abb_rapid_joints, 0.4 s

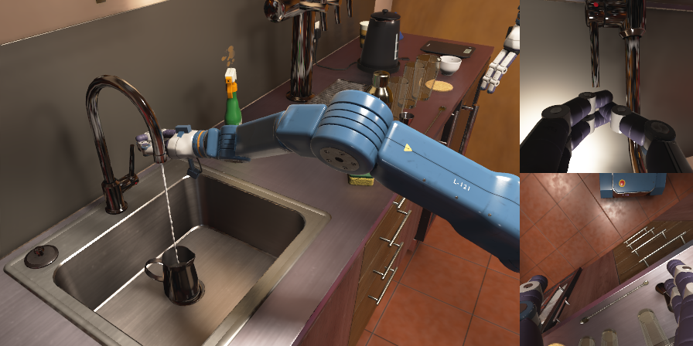R joints 161 0 84 0 -76 -90, 545 -226 1133, 0 0 -100, 0 100 0, 126, tips 0 -75 146, 12 74 147, -12 74 147. L joints 137 46 73 -154 -38 33, 693 714 1084, 66 73 -17, -73 68 11, 0, tips 0 1 143, 12 -1 146, -12 -2 145. Torso joints 665. Camera -187 785 1566, 77 -31 -56, -38 -92 -1
T_ROB_R: MoveAbsJ [160.6,0.0,84.0,0.0,-75.6,-90.0], vmax, fine, tool0;
T_ROB_R: g_MoveTo 126.1;
T_ROB_R: Set_thumb [0.0,-74.9,145.6];
T_ROB_R: Set_index [11.5,73.6,146.7];
T_ROB_R: Set_middle [-11.5,73.6,146.7];
T_ROB_L: MoveAbsJ [137.4,46.0,73.2,-153.7,-37.8,32.6], vmax, fine, tool0;
T_ROB_L: g_MoveTo 0.0;
T_ROB_L: Set_thumb [0.0,0.8,142.6];
T_ROB_L: Set_index [11.5,-1.4,145.6];
T_ROB_L: Set_middle [-11.5,-1.8,145.3];
Set_torso [665.2];

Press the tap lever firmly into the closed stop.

T_ROB_R: MoveAbsJ [160.6,0.0,84.1,0.0,-75.6,-90.0], vmax, fine, tool0;
T_ROB_L: MoveAbsJ [129.3,44.6,69.9,-158.1,-37.6,42.0], vmax, fine, tool0;
T_ROB_L: Set_thumb [0.0,4.7,143.8];
T_ROB_L: Set_index [11.5,-3.1,145.8];
T_ROB_L: Set_middle [-11.5,-3.6,145.6];
